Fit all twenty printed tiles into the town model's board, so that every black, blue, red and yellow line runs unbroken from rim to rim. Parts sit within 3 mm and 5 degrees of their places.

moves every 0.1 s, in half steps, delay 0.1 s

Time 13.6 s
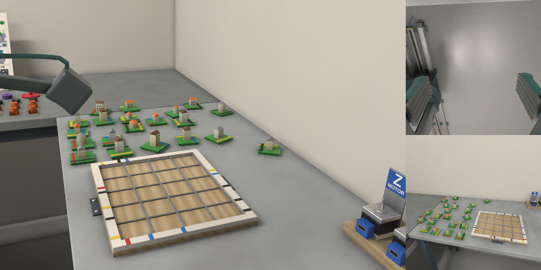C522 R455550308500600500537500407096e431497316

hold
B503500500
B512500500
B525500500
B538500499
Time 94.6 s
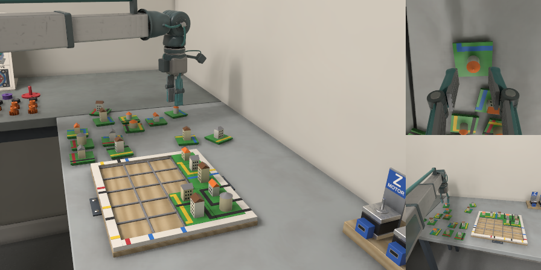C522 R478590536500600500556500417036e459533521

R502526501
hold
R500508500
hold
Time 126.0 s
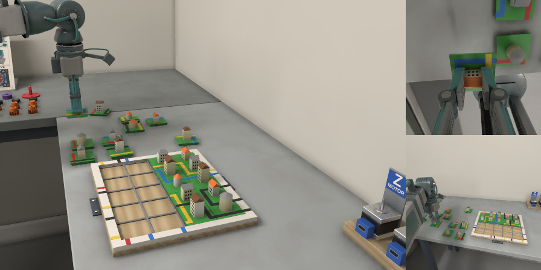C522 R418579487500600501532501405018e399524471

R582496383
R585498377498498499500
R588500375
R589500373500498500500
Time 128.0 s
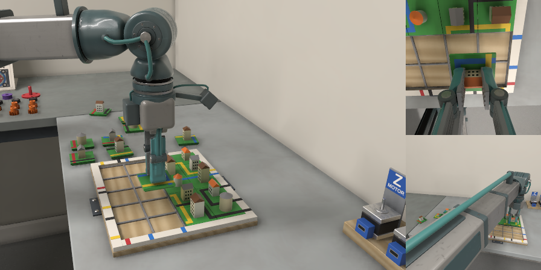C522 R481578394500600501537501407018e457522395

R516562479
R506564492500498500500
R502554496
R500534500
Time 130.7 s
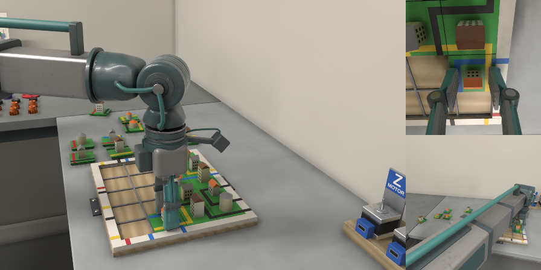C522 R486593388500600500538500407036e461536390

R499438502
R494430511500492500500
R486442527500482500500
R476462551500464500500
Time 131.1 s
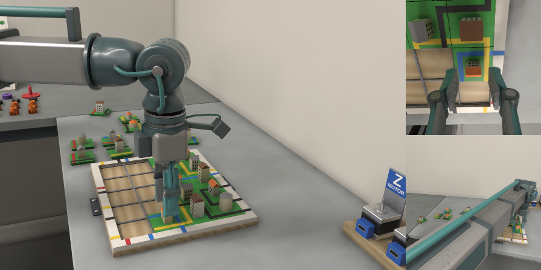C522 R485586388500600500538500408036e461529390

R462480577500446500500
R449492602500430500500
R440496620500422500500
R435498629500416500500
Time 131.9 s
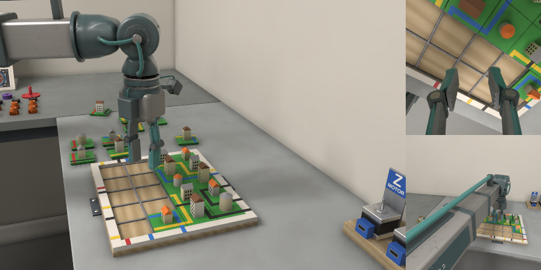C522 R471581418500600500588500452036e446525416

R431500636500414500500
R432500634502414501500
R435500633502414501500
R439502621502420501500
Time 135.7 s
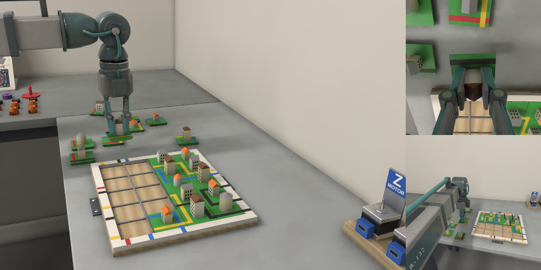C522 R450583462500600500592500540017e427528453

R527470449500584500500
R533488436500598500500
R536496431500606500500
R539498426500610500500
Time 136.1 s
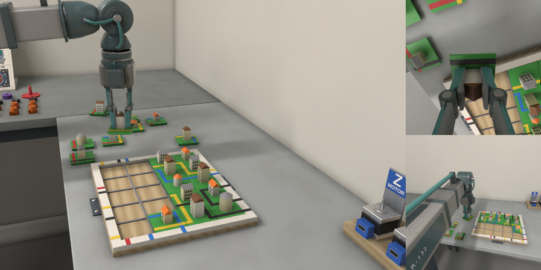C522 R454577454500600500600500499017e430522447

R539500426500610500500
R538500423500612500500
R538500423500612500500
R537500425500612500500
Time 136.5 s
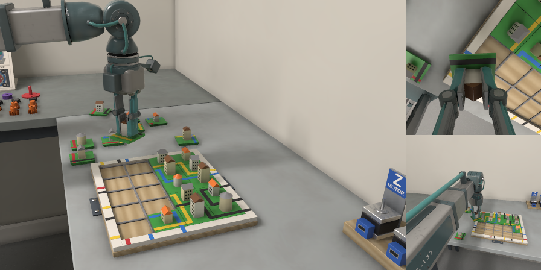C522 R460577443500600500583500444017e435522438

R539500426500612500500
R539500426500612500500
R540500424500612500500
R540500424500612500500
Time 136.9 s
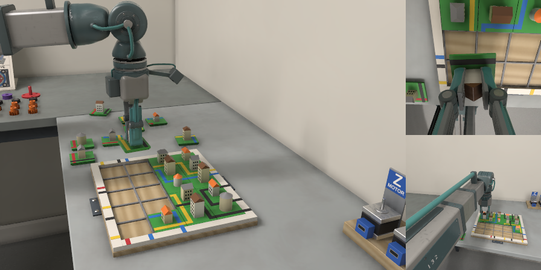C522 R465577431500600501537501407017e440522428

R538500423500612500500
R537500425500612500500
R537500425497612501500
R539500426497612501500
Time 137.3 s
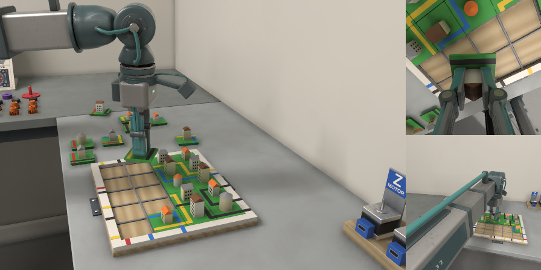C522 R471577420500600501479501402017e445522418

R539500426499610502500
R538500427500608500500
R533502432500604500500
R528508442498590499500
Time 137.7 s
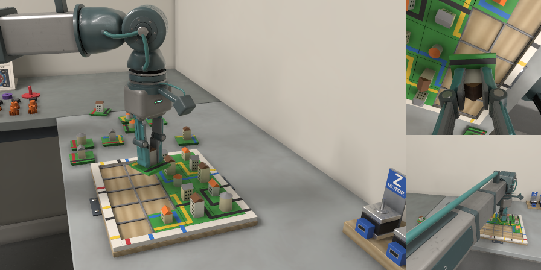C522 R477577408500600500429500430017e451522409

R522520457498570499500
R514542473498546499500
R507560486
R503564495
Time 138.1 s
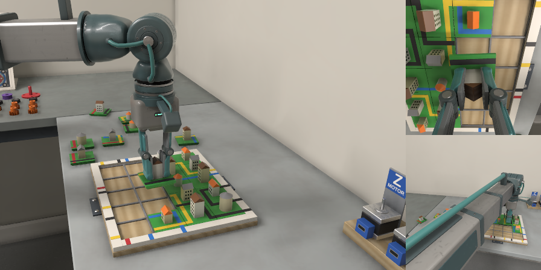C522 R480581401500600500408500460017e455524402

R501554498
R500534500
R500518500
hold
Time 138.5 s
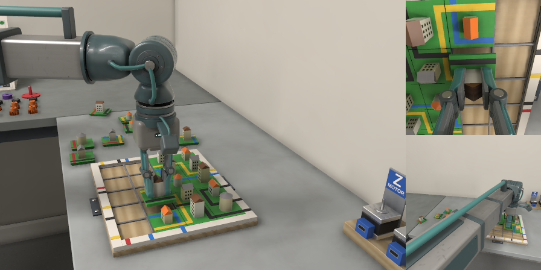C522 R480589401500600499407500463017e455531402

hold
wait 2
R500506500
R500512500502502501500
R500518500
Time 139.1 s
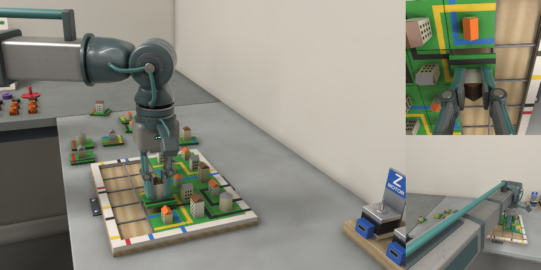C522 R480590401500600499407500462017e455532402

R501518498
R501516498
R504514497
hold
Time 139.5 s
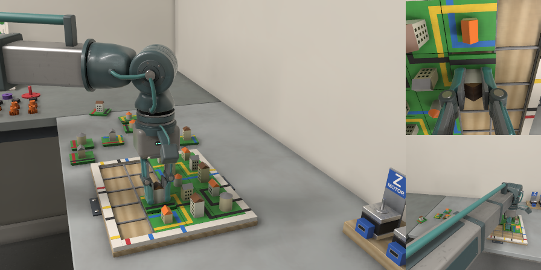C522 R480592401500600500407500463017e455535401

R503506499
hold
hold
R500502500500500500519
hold
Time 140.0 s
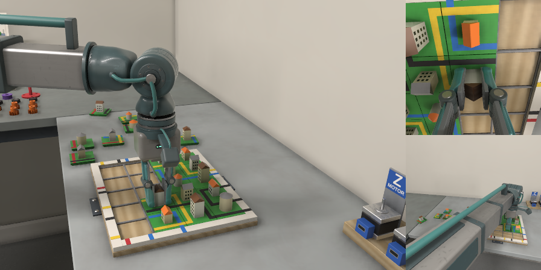C522 R481593401500600500407500463017e456536401

hold
hold
hold
hold
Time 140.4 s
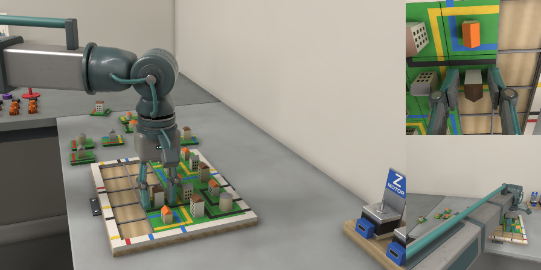C522 R481593401500600500407500463036e456536401

R500494500
R500482500
R500460500
R499436502500498500500
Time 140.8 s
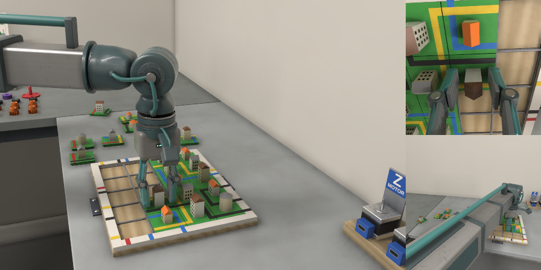C522 R481592401500600500407500463036e456535401

R493430510500492500500
R479442523500484500500
R462462543500470500500
R442480567500454500500
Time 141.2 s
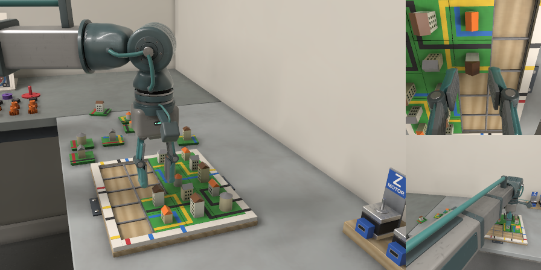C522 R479583402500600500409500459036e455527402

R424492589500442500500
R412498603500434500500
R404500610500430500500
R400500613500428500500
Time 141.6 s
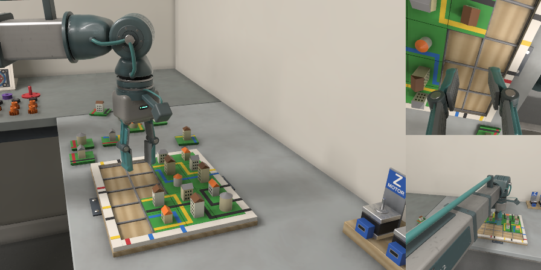C522 R468581416500600500425500434036e445525412

R399500614500428500500
R399500614500428500500
R399500614502428501500
R399500614502428501500
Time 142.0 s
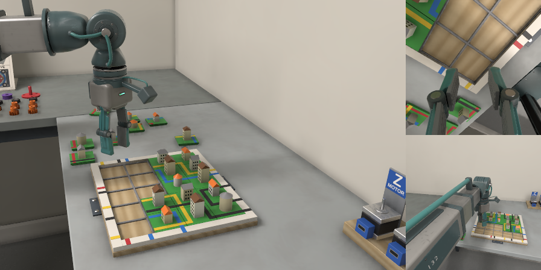C522 R453581433500600499455500411036e430525427

R399500614502428501500
R399500614502428501500
R400500613500430500500
R403500612500430500500
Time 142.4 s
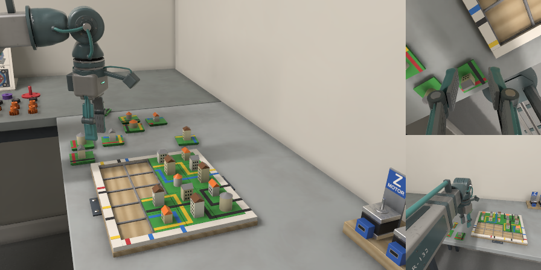C522 R438581451500600500492500400036e416525441

R410502604500434500500
R420504592502440501500
R439510570501452503500
R460518547501466503500
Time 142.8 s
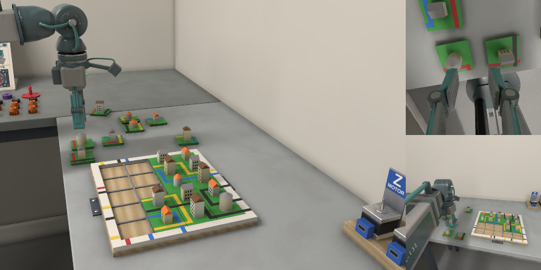C522 R425581467501600500526499403036e404526454

R477520526
hold
hold
hold
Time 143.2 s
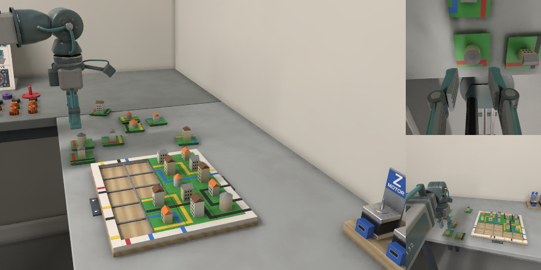C522 R421584472500600500537500407036e400528459

hold
R505516503
R513532505
R517550507
R517558507
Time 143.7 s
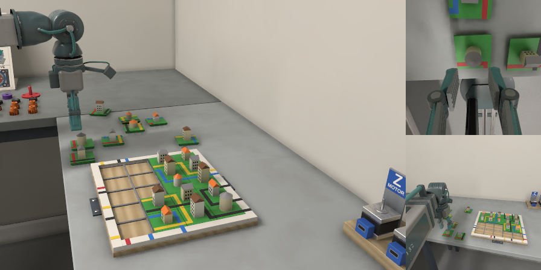C522 R422586472500600500537500407036e401529459

R512552504
R506542501
R502526501501498498500
R500516500
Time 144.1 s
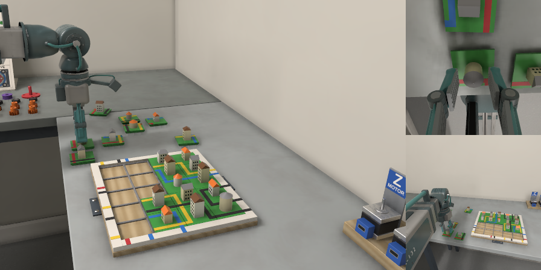C522 R424594473499600500537500407036e403536460

hold
R500502500500500500500
hold
R500500500500500500464
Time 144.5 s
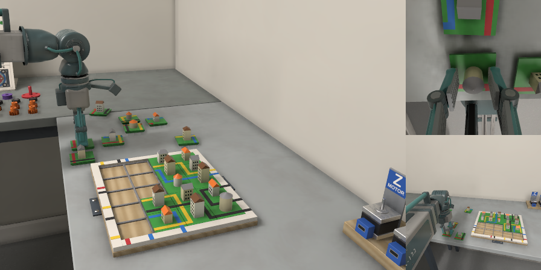C522 R424596473500600500537500407036e402537460

hold
hold
hold
hold
hold
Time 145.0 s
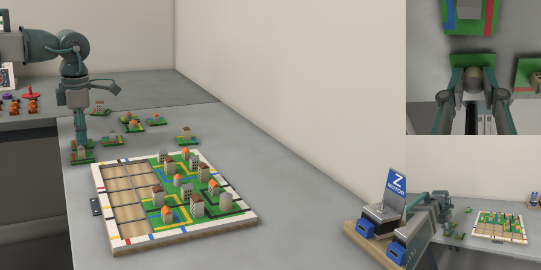C522 R424596473500600500537500407022e402537460

hold
hold
R500486500
R500468500
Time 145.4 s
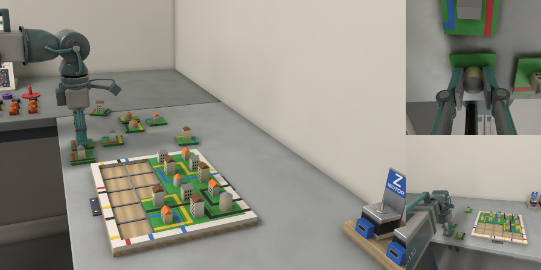C522 R424596473500600500537500407021e402537460

R503438499
R505412496
R516408483
R528416467
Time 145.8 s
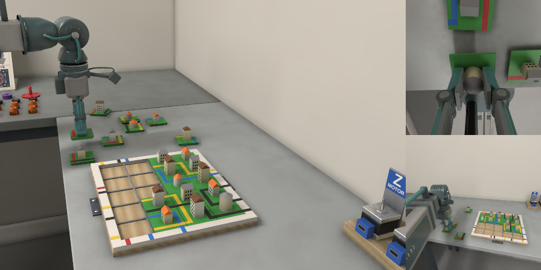C522 R424586473500600500537500407021e403531460

R550444443
R571468420
R587486403
R597494393
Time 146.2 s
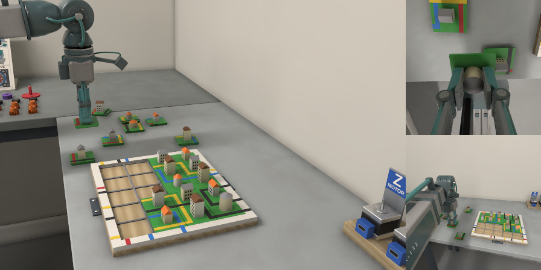C522 R432578464500600501537501407021e408523454

R602498386
R603500385
R604500383
R604500383
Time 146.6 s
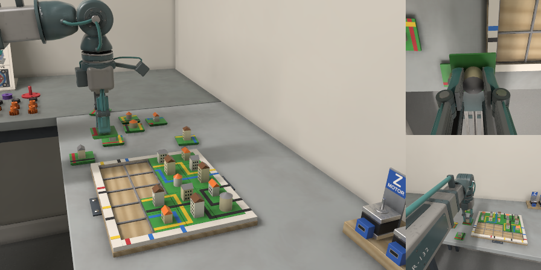C522 R447577447500600501537501407021e421522441

R602500382
R601500384
R599500389
R592502397
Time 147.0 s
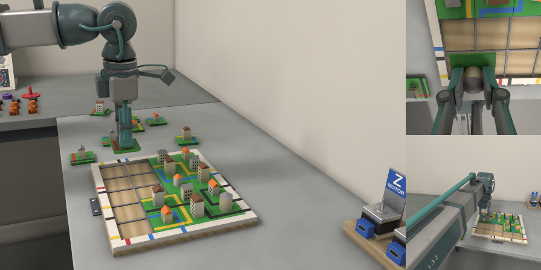C522 R462577429500600501537501407021e436522426

R576510416
R557520435
R535542459
R518560478
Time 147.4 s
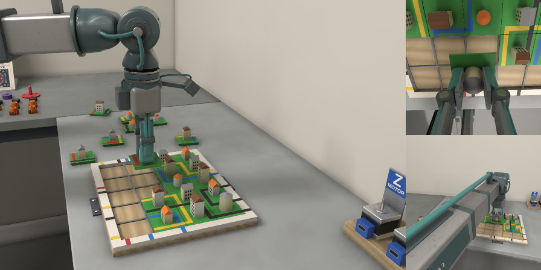C522 R473579416500600501537501407021e448523414

R507564490
R504554497
R500534500
hold
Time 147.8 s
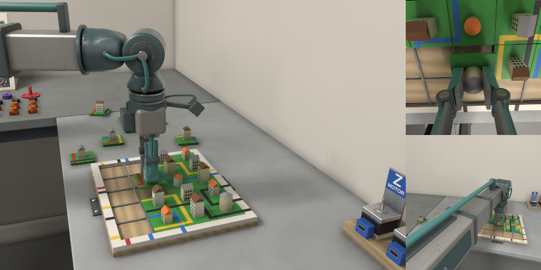C522 R475588414500600500537500407021e450530412

hold
hold
hold
R500508500
R500514500
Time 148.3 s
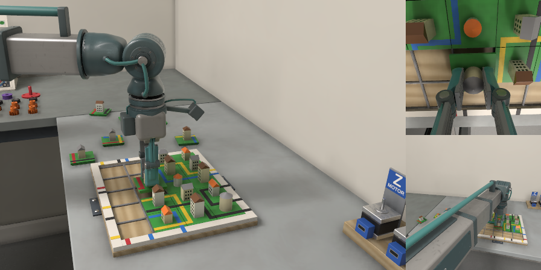C522 R475589414500600500537500407021e450532412

R500518500
R500518500
R503516499
R504516500
